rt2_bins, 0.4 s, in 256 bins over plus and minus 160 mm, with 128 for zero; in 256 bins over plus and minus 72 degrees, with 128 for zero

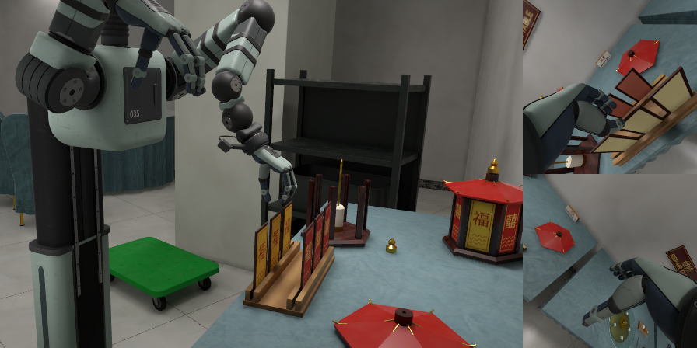R 427 -368 459, 0 0 -100, 100 0 0, 81, tips 13 -10 103, 18 89 104, 3 90 105, -11 90 102. L 448 41 202, 4 -1 -100, -100 -5 -4, 21, tips 13 -23 104, 17 -57 105, 3 -57 105, -10 -56 102. Base. Camera 783 -920 487, -35 91 -22, 93 37 4

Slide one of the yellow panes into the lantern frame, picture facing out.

0 128 129 128 128 128 128 0 128 128 128 128 128 128 128 128 128 128 128 128 128 126 118 128 128 127 217 128 121 127 128 131 128 128 130 128 128 128 128 128 128 128
